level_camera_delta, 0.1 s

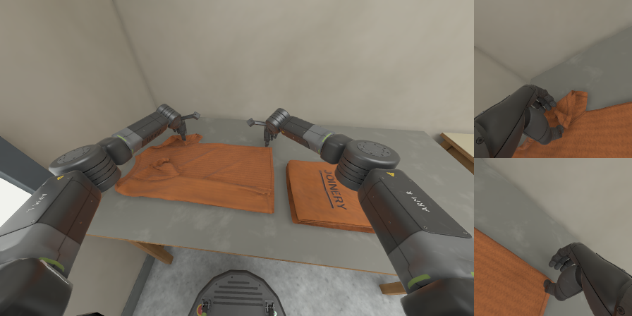R 149 526 605, 0 100 0, 11 -1 99, 29, tips 15 26 123, 21 69 125, 4 72 125, -12 72 121, -28 74 109. L -271 510 640, -2 100 8, 24 8 -97, 40, tips 15 -20 124, 21 -75 125, 4 -75 125, -12 -76 122, -28 -78 109. Base. Head 2 44. Camera 577, 0 73 69, 100 0 0

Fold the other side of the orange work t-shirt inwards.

R504511498499500501503t500496501i500502501m500500500r500500500l500500500 L502517502500488500501t500501500i500500500m500500500r500500500l500500500 B500500500 E499500
